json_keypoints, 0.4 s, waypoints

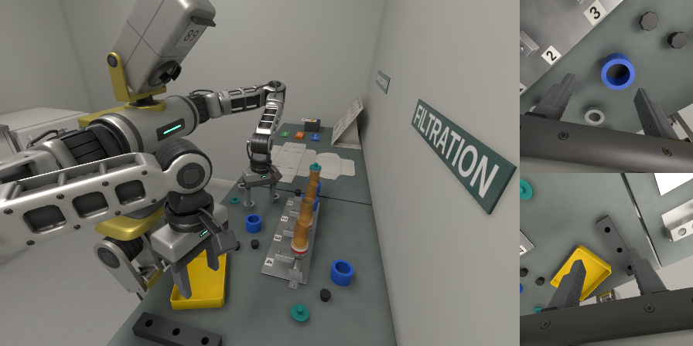R 351 -290 244, 0 0 -100, -25 -97 0, 55. L 322 134 119, 0 0 -100, -78 -63 0, 74. Base. Camera 534 -532 594, -27 84 -46, 95 31 1
{"right": {"points": [350.4, -289.5, 363.6, 360.3, -253.2, 243.6, 341.2, -325.9, 243.6]}, "left": {"points": [321.9, 134.2, 239.3, 285.3, 104.4, 119.3, 358.7, 163.8, 119.3]}, "base": [0.0, 0.0, 0.000]}

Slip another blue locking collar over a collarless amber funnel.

{"right": {"points": [350.4, -289.7, 363.3, 360.3, -253.4, 243.3, 341.2, -326.1, 243.3]}, "left": {"points": [299.9, 124.6, 192.2, 277.0, 83.5, 72.2, 323.4, 165.8, 72.3]}}
